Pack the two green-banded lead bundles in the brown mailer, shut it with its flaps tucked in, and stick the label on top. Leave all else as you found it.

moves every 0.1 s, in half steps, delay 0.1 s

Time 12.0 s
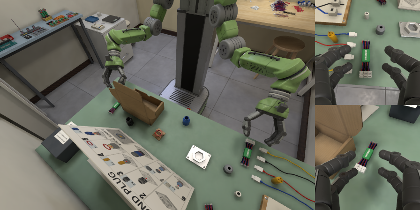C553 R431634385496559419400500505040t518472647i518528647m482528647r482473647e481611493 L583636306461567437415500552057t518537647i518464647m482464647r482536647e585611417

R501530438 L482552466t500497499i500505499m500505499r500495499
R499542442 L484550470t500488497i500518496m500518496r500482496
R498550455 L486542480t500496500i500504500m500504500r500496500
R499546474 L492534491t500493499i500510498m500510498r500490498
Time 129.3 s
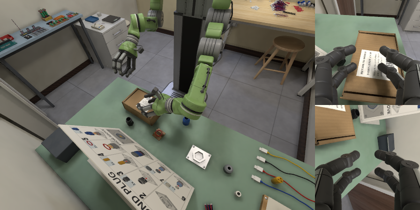C553 R446615389464558427454421460025t518480646i518520647m482521647r482479647e488604505 L474634353425547546552500585041t518528647i518472647m482472646r482528647e550596395

L501504502500500500500
L495492503
Re499498498 L486484507e495504503
L467484513
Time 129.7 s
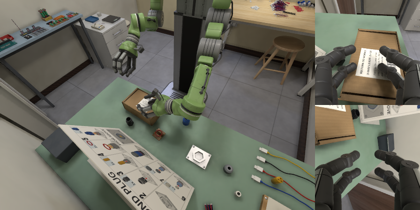C553 R446615389464558427454421460025t518480646i518520647m482521647r482479647e488603505 L473634353425547546552500585041t518528647i518472647m482472646r482528647e549597395

L456494518
L470508513
L490518507
L499514503
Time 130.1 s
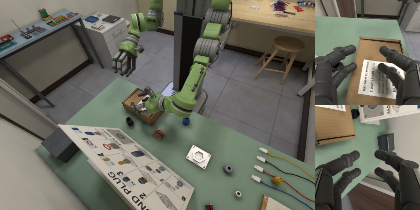C553 R446615389464558427454421460025t518480646i518520647m482521647r482479647e488603505 L466634355425547546552500585041t518528647i518472647m482472646r482528647e546597396

L501504502
L504490502m500499501
L506472501
L527456496499494498500
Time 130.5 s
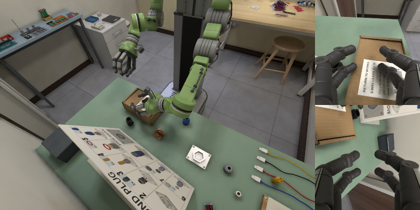C553 R446615389464558427454421460025t518480646i518520647m482521647r482479647e488603505 L466633355425547546552500585041t518528647i518472647m482472647r482528647e546597396

L553452495498488497500
L574456495498484494500
L585462492497482492500
L588464490497480492500
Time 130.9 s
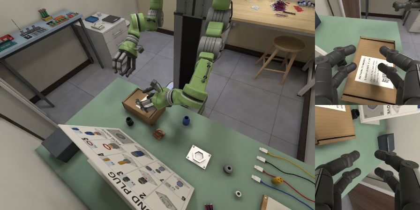C553 R446615389464558427454421460025t518480646i518520647m482521647r482479647e488603505 L478624354422551537543500590041t518528647i518472647m482472647r482528647e555598404

L587466489497480492500
L582468489497482492500
L572472492498486494500
L554478494499490496500
